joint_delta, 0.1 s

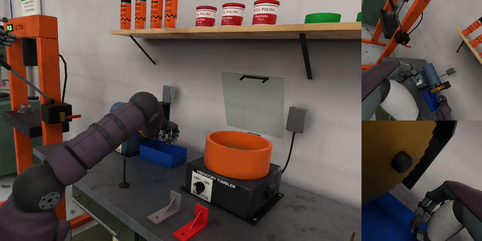R joints 42 41 26 84 -125 26 100, 779 -527 113, 32 -16 -93, 81 -47 36, 15, tips 15 26 139, 22 58 140, 4 54 140, -12 51 136, -27 53 121. L joints -58 -27 2 111 -34 53 121, 374 25 603, 27 -92 -29, -87 -36 34, 114, tips 15 24 137, 21 -109 141, 4 -109 141, -13 -110 136, -28 -111 118. Torso joints 525. Camera -522 -483 547, 97 -8 -24, -6 -100 7

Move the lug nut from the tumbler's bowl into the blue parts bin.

R526545510494409496534486t502519494i499489496m500493497r500500500
